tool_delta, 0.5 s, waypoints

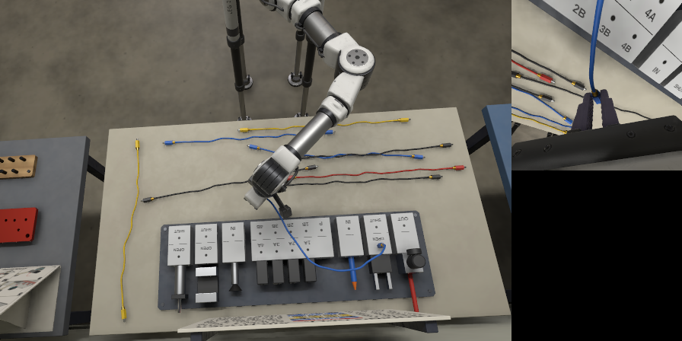R -27 994 275, -12 99 9, -66 -1 -75, 14. Base. Camera 1110, -4 94 33, 100 4 0

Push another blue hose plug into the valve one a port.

R574478462496562546487 B500500500
